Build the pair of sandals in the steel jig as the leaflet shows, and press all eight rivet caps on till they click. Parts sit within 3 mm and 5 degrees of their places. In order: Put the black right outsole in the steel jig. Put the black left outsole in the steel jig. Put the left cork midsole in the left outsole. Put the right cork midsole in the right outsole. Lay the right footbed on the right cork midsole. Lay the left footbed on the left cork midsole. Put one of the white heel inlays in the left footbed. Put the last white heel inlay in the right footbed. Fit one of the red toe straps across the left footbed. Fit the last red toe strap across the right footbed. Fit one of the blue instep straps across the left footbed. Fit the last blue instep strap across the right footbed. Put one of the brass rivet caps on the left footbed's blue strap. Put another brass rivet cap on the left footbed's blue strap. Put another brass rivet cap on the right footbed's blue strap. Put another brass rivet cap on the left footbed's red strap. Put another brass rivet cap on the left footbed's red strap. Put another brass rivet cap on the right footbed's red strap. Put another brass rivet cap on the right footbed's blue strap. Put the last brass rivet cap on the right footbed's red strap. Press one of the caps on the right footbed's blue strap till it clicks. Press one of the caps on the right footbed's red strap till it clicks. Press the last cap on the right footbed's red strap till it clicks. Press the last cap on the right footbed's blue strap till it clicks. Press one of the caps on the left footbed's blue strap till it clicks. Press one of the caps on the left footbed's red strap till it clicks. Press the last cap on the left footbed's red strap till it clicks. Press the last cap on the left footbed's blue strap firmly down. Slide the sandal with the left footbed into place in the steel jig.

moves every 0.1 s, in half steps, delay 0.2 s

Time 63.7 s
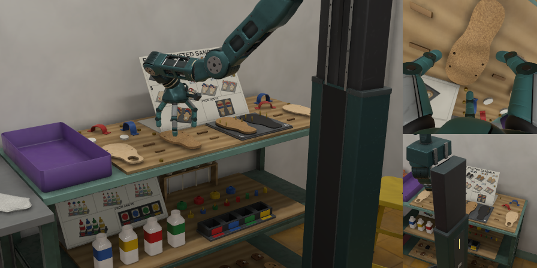C518 R474638694500600500412500453121t500432653i555532652m435538652e513573648

hold
Rm497502500
Rm495503499
Rm495503499
Rm495503499
hold
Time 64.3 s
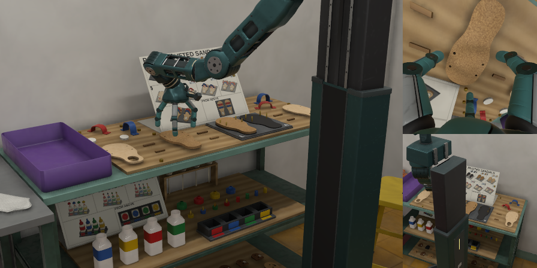C518 R474638694500600500412500453125t500436653i555532652m426542652e513573648

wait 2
R500518500
R500536500
R499540498
R497532499
R498522501
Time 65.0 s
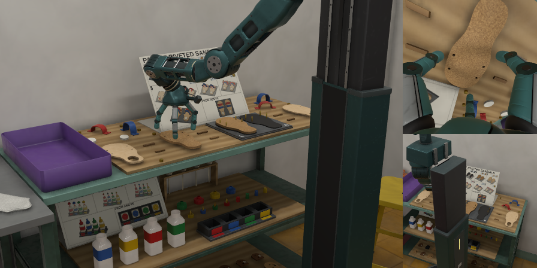C518 R475643694500600499412500453126t500436653i555532652m425543651e512571649

R500514500
hold
hold
R500500500
hold
